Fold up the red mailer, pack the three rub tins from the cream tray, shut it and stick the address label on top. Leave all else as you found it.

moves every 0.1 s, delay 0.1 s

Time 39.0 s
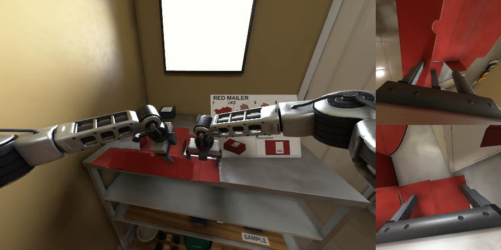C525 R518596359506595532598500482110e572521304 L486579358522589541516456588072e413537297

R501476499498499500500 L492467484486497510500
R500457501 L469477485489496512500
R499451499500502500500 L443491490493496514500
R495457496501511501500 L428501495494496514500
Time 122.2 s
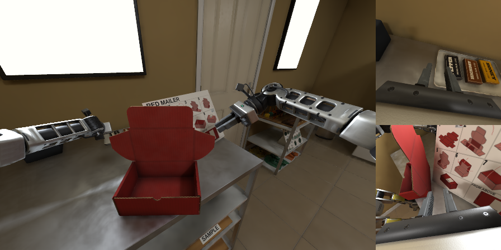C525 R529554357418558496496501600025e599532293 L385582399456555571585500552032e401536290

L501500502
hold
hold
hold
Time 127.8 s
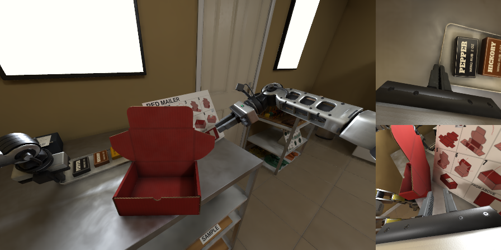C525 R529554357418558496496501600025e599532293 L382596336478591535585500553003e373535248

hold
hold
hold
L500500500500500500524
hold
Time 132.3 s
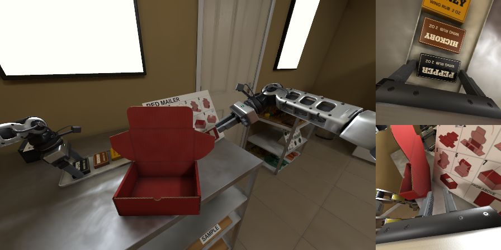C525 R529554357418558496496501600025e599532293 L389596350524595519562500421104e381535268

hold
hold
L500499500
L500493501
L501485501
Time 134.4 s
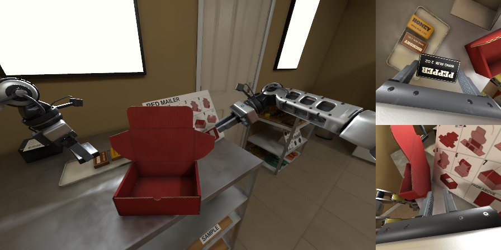C525 R529554357418558496496501600025e599532293 L417565335518595525581500441094e377525257

L553483468500485500500
L555486471499484500500
L556490475499484499500e516477521
L558501486499483499500e525473531
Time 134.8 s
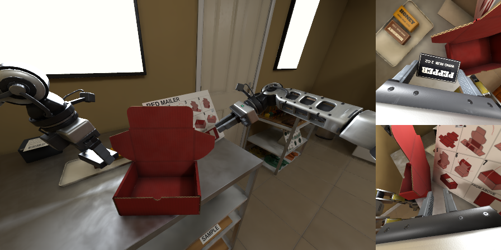C525 R529554357418558496496501600025e599532293 L440558322511595529592501461094e379521259

L559514497500482500500
L559523505500482500500
L558525507500483499500
L551530508500485499500
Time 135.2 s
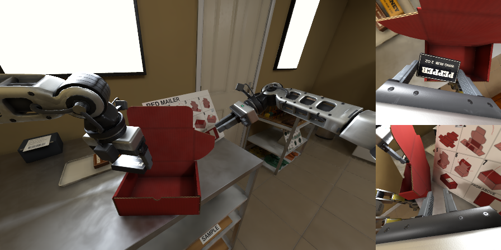C525 R529554357418558496496501600025e599532293 L465564321503595531599501486094e393511275

L541536509500487499500
L525542510500492499500e530511525
L510545510
L501543507
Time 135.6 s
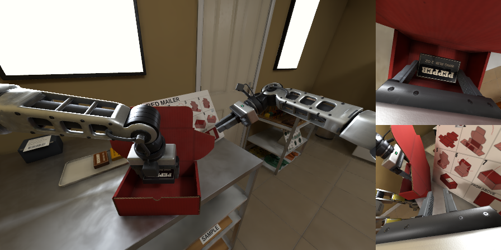C525 R528554357418558496496501600025e599532293 L479581324499595531600500501094e410512290

L499538504500499500500
L499528501
L500519500
L499510500
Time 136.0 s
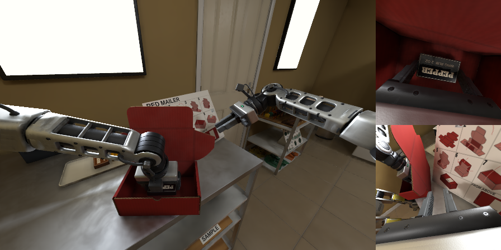C525 R528554357418558496496501600025e599532293 L479595325499595531600500502094e413520294

L499503500
hold
hold
L500500500
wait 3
L500500500500500500511
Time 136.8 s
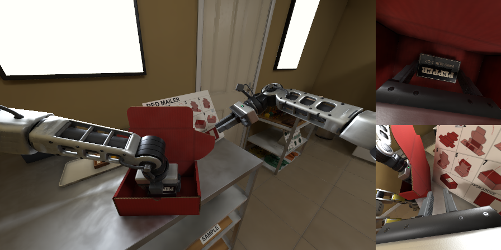C525 R529554357418558496496501600025e599532293 L480596325499595531600500502094e413521295

hold
hold
hold
L500494500
L500470500
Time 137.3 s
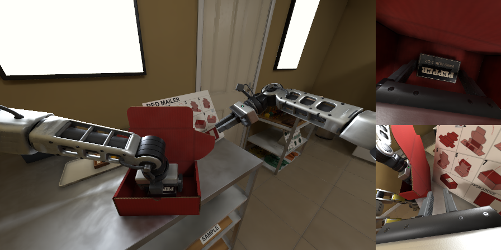C525 R529554357418558496496501600025e599532293 L480596325499595531600500502105e413521295

L498446498
L491438491500502500500
L480445486500505500500
L461460484500509500500e459488464
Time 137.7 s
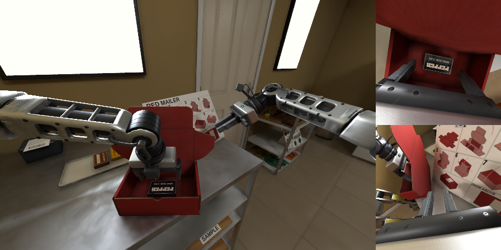C525 R528554357418558496496501600025e599532293 L477575323500595531600500500105e406511287

L446473484500512500500
L438480484500514500500
L437482485499514500500
L438483485499514501500
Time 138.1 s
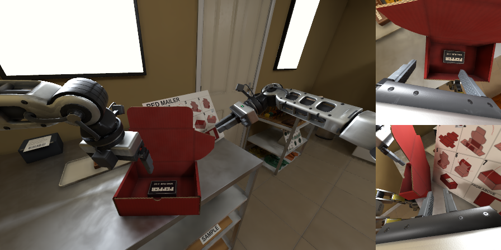C525 R529554357418558496496501600025e599532293 L458564317505595531599500485105e389513272

L439485489500515501500
L444492507500517500500
L450502527499518500500
L459511545499518501500e501503505
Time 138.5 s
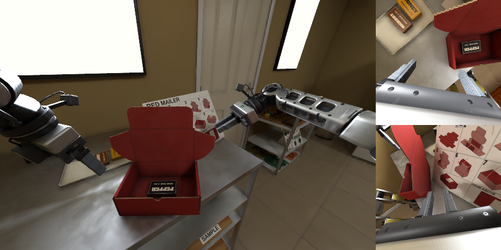C525 R529554357418558496496501600025e599532293 L433558314512595529593500463105e375524251

L467516554500518501500e507497520
L470518558501519501500e512496531
L471519558501518501500e516498537
L472518556501517501500e520499540
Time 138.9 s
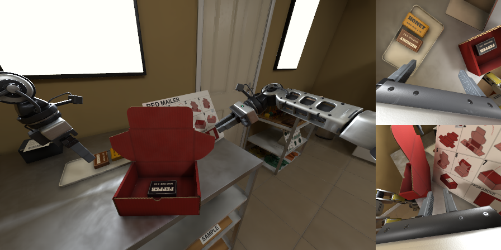C525 R528554357418558496496501600025e599532293 L417563335519595524579499439105e377524257

L474518553501516500500
L477526547500514500500
L481536540500512501500
L488530526501508501500
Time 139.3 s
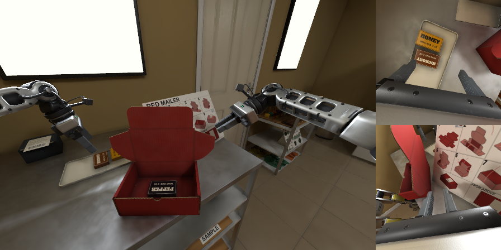C525 R529554357418558496496501600025e599532293 L406571356525595519563499422105e387526275

L496514511
hold
hold
hold
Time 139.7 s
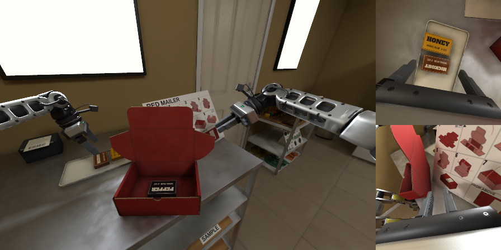C525 R529554357418558496496501600025e599532293 L403579363526595517557500418105e392529281

hold
L500515500
L500529500500499500500
L499533500
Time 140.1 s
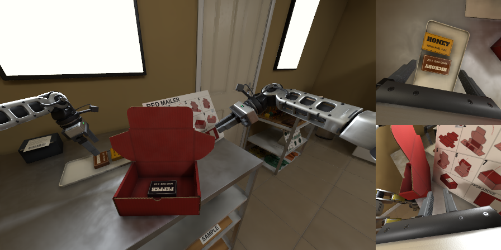C525 R529554357418558496496501600025e599532293 L403581363525595518557500418105e392530281

L500525500
L500520500
L500518500
L500512500
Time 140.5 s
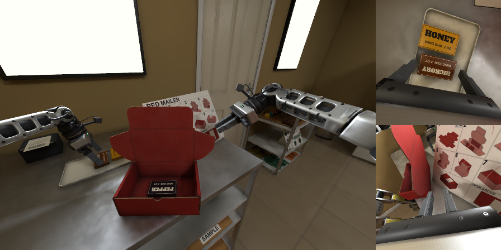C525 R529554357418558496496501600025e599532293 L403593363525595518558500418105e391535281

hold
hold
L500501500500500500480
hold
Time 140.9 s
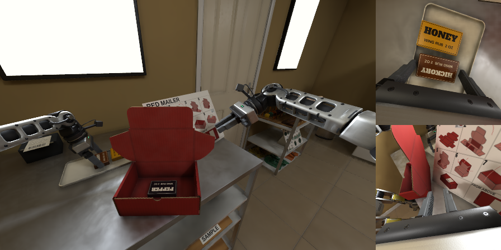C525 R529554357418558496496501600025e599532293 L403595363525595518558500418105e391536281

L501501500499500500500
hold
L501497500
L500490500
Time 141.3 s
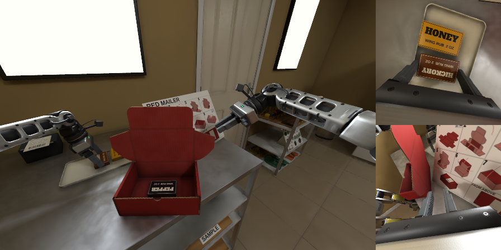C525 R529554357418558496496501600025e599532293 L403595363525595518558500418094e391536281

L500478500
L501466500
L500459500
L500455500
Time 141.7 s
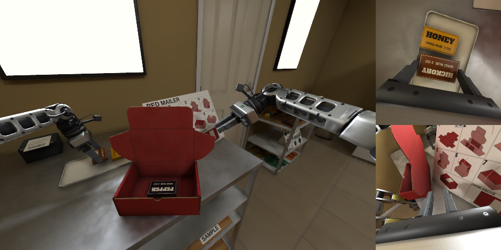C525 R529554357418558496496501600025e599532293 L403587363525595518558500418094e391533281

L500463500
L500481500
hold
hold
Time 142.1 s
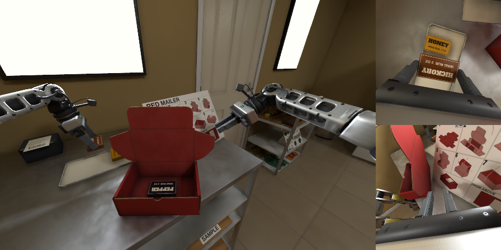C525 R529554357418558496496501600025e599532293 L403573363525595518558500418094e392527281

hold
L508495485500495500500e485494481
L516490469500490500500e473491466
L520486459500487500500e471494459
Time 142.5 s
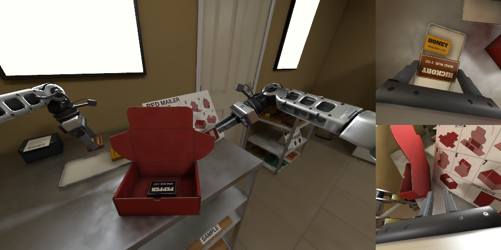C526 R529554357418558496496502600025e599532292 L404573361524595518560500420094e390526279

L523485454500486500500e475496460
L525484451500485500500
L526483448500484499500
L526483448499484499500
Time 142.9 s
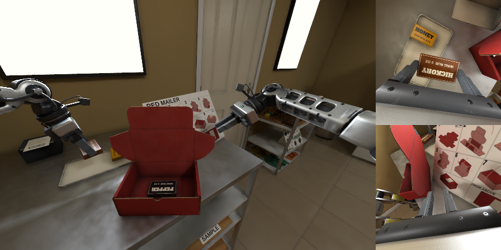C525 R529554357418558496496502600025e599532293 L414566342520595524575501434094e379524262

L526483448499484499500
L528484451499483500500
L533488456499482500500
L540495468499483500500e504487505
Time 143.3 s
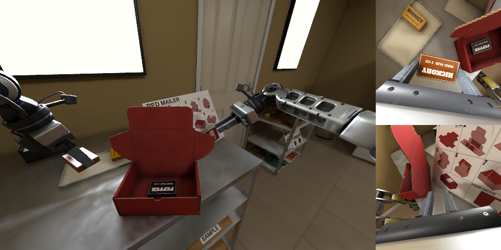C525 R529554357418558496496501600025e599532293 L425559321514595528589501453094e374525250

L549504488500485500500
L554512505500487500500
R500500501 L556516513499488499500
L556517514500487499500
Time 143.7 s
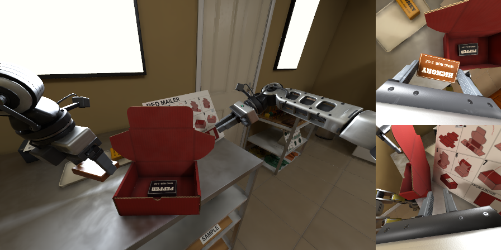C525 R529554357418558496496501600025e599532293 L444560314507595530597501474094e380517260

L556517514500487500500e546479550
L555518514500488500500e550483546
L551521515501489499500e550492540
L541526515501491499500
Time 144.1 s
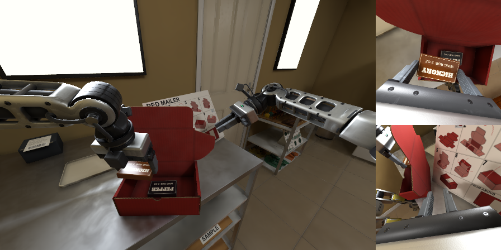C525 R528554357418558496496501600025e599532293 L468568320501595530600501493094e399509281

L523533514500495499500
L508537511500498500500
L501536506
L500529502
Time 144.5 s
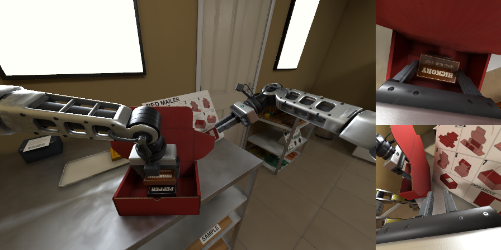C525 R528554357418558496496501600025e599532293 L479583325499595531600501501094e412515292

L500520500
L500513499
hold
hold
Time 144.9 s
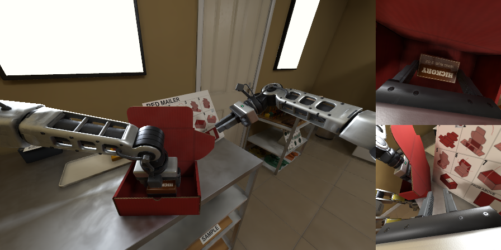C525 R528554357418558496496501600025e599532293 L479591325499595531600501501094e412518294

hold
L500501500500500500511
hold
hold
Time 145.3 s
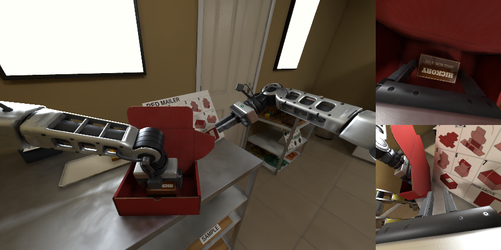C525 R528554357418558496496501600025e599532293 L479591325499595531600501501105e412518294

hold
L500489500
L500462500501500500500e496479491
L493444497502501500500e488472483
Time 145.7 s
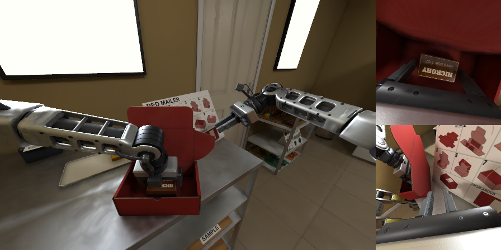C525 R528554357418558496496501600025e599532293 L479588325499595531600501501105e412518293

L475448493505504500500e469478471
L456463491506508499500e452494461
L442475491503510500500e442507452
L436482493501511500500e445517447
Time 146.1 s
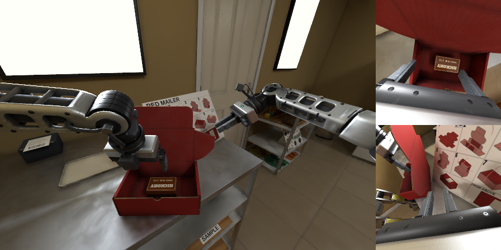C525 R528554357418558496496501600025e599532293 L463567322503593537600500491105e394511277

L434485494500512500500e451524443
L433485494499512500500e460528444
L433485494499512501500e469529447
L434486498500513501500e479527455
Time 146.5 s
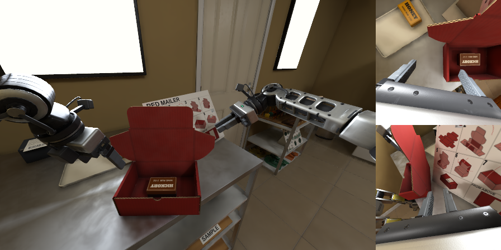C525 R528554357418558496496501600025e599532293 L438561320509593536597499476105e379519258

L438490507500515501500e488520469
L451497522500518500500e496508489
L474507544500520500500
L492515561500520501500
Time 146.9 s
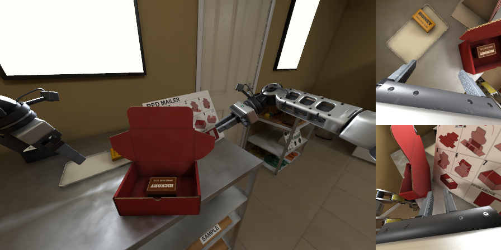C525 R528554357418558496496501600025e599532293 L415559329519593533587499451105e374526248

L501520568500520501500
L502519566501520501500
L502517560501518501500
L502516555501517501500
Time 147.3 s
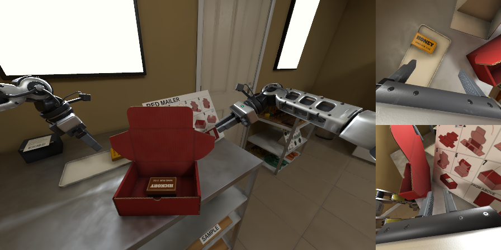C525 R528554357418558496496501600025e599532293 L415566355527593525570499428105e385523271

L502519546501514500500
L502523537501511500500
L502526532501510501500
L503521523500507501500
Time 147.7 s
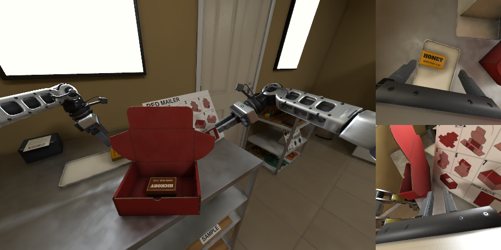C525 R528554357418558496496501600025e599532293 L414574370531593521557500418105e396526285

L502511511
hold
hold
hold
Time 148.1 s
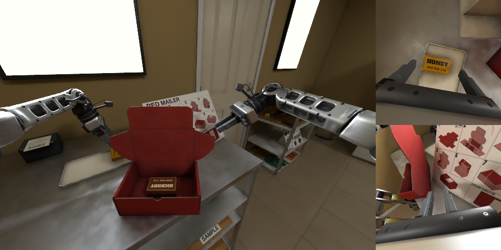C525 R528554357418558496496501600025e599532293 L415578375531593520554500416105e405530292

hold
L501516500
L502531500500499500500
L502534500
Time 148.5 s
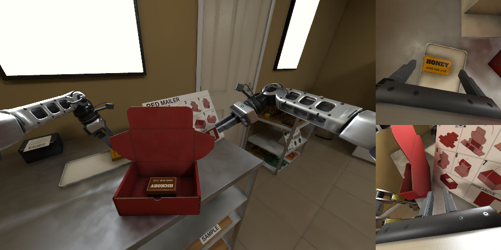C525 R528554357418558496496501600025e599532293 L415582375531593520554500416105e405531292

L501526500
L500522500
L500519500
L500512500
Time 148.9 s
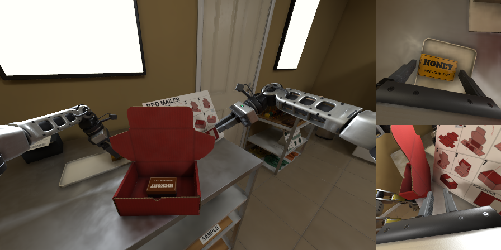C525 R528554357418558496496501600025e599532293 L415593374531593520554500416105e404537292

hold
hold
hold
L500500500500500500480
hold
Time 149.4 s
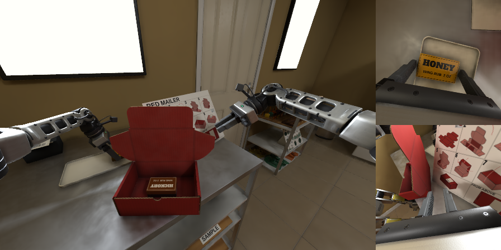C525 R528554357418558496496501600025e599532293 L416595374531593520554500416105e404538292

hold
hold
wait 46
L500496500
L500489500
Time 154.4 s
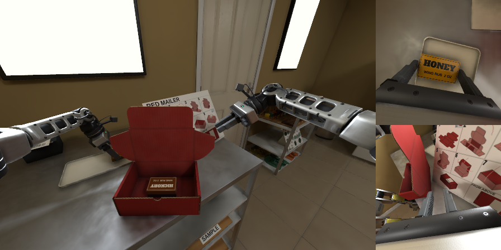C525 R528554357418558496496501600025e599532293 L416595375531593520554500416097e404538292

L500479500
L500467500
L500458500e502478500
L501454500e505476502
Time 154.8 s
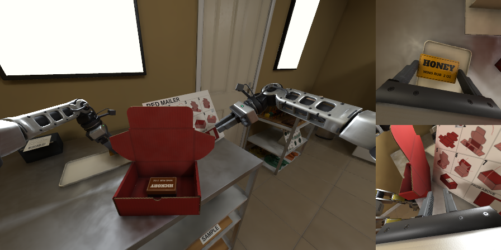C525 R528554357418558496496501600025e599532293 L415585374531593520554500416094e404534291

L501463501
L500482500
hold
L500500500
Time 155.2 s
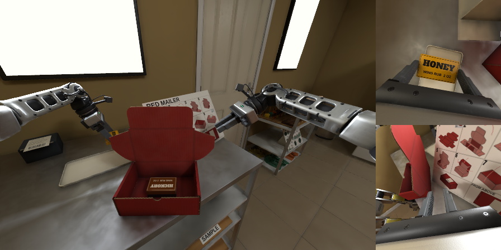C525 R528554357418558496496501600025e599532293 L415573374531593520554500416094e405527292

hold
L499500492
L495500477
L491499465
